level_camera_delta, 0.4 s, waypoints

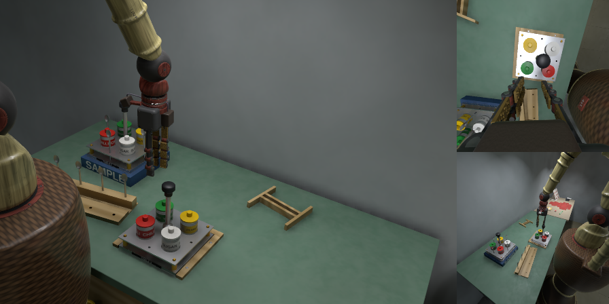R -144 663 1061, 1 100 0, -33 0 -94, 40. Base. Camera 896, 4 50 87, 100 -8 0

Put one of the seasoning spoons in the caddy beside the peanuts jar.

R398568612501500501485 B500500500
